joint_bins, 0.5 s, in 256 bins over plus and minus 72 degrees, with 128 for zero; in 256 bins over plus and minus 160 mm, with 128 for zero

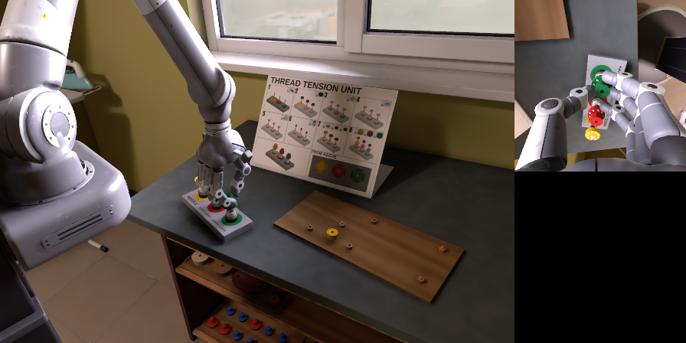R joints -36 35 -38 136 49 30 122, 423 3 863, 0 1 -100, -100 1 0, 21, tips 0 -20 175, 30 11 175, 0 24 179, -30 11 175. Torso joints 800. Camera -31 -678 1406, 54 66 -51, 74 -67 -9

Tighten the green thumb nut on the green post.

123 130 123 128 131 132 144 9 128 127 129 128 128 128 128 128 128 128 127 128 128
